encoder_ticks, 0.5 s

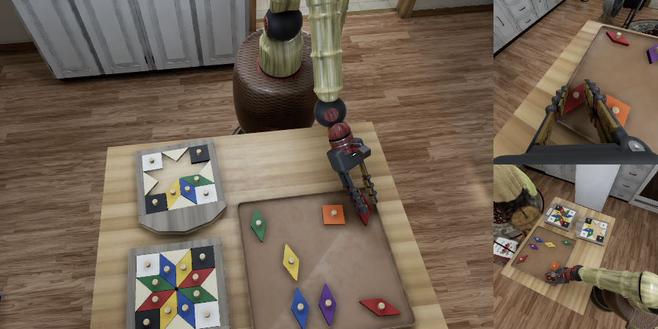R joints -18 3 35 104 106 17 56, 626 279 54, 53 47 -70, 67 -74 0, 35. Torso joints 66. Base. Camera 1160 16 1025, -54 -7 -84, -11 99 -1
1843,2078,2451,3229,3251,2247,2687,35,66,0,0,2048

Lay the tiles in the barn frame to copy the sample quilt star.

1843,2072,2481,3214,3279,2249,2657,23,66,0,0,2048
